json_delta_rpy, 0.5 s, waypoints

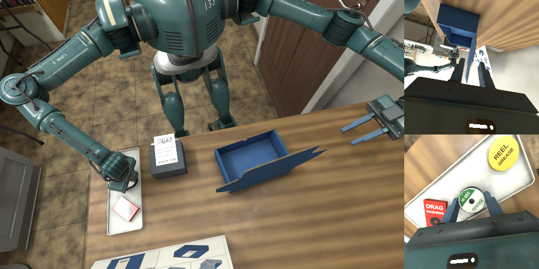R 418 -373 822, -11 -18 -98, -86 50 0, 57. L 579 313 1006, 0 -86 -51, 100 0 0, 31. Base. Camera 691 -132 1544, -44 9 -90, 32 94 -6

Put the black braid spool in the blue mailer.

{"right": {"position": {"x": 6.5, "y": 31.8, "z": 47.2}, "rotation": {"roll": -0.6, "pitch": 0.3, "yaw": 2.5}, "grip": 0.42}, "left": {"position": {"x": 0.3, "y": -0.2, "z": -0.2}}, "base": {"forward": -0.1, "left": 0.0, "turn_left": 0.0}}
